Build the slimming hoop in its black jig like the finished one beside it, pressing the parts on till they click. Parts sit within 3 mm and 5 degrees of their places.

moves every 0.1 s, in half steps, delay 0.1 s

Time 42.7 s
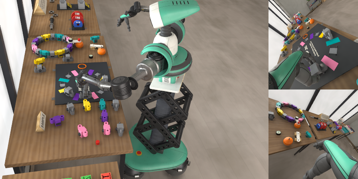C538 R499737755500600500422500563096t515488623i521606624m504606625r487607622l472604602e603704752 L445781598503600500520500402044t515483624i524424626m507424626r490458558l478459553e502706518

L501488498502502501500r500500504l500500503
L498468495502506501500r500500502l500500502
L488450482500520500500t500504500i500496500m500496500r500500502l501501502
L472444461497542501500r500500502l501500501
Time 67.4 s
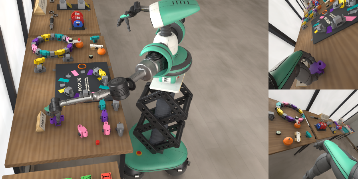C538 R499737755500600500422500563096t515488623i521606624m504606625r487607622l472604602e603704752 L413783536500600500548500412031t515476624i524430625m506430625r490460563l479461557e500709521

Lr500500497l500500498
Lr500500497l500500498
L500496500
L500478500r500499498l500499498
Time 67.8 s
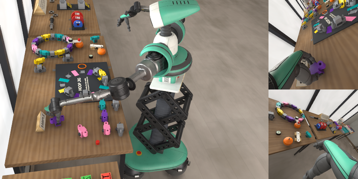C538 R499737755500600500422500563096t515488623i521606624m504606625r487607622l472604602e603704752 L413783536500600500548500412031t515477624i524431625m506431625r490460559l479460554e500709521

L501454503
L506426513500504500500
L511412532500510500500i498512497r500499498l500499499
L520428564500520500500
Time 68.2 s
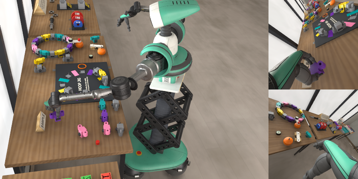C538 R499737755500600500422500563096t515488623i521606624m504606625r487607622l472604602e603704752 L413772538500600500546500411031t515477624i524431625m506431625r490459558l479459552e502707519

L526456592500530500500
L531482607498534499500m500511497r499498499l500499499e494490504
L532494611498536499500e485490511
L532498611501536498500
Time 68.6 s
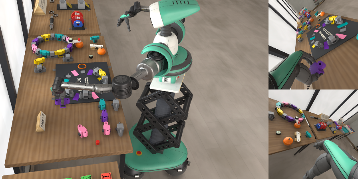C538 R499737755500600500422500563096t515488623i521606624m504606625r487607622l472604602e603704752 L419764557499600499526499403031t515477624i523431625m506431625r490457556l478458551e503704518

L533500612501536498500
L533500614501536498500
L532502611500534500500
L529512606500534500500e467500534
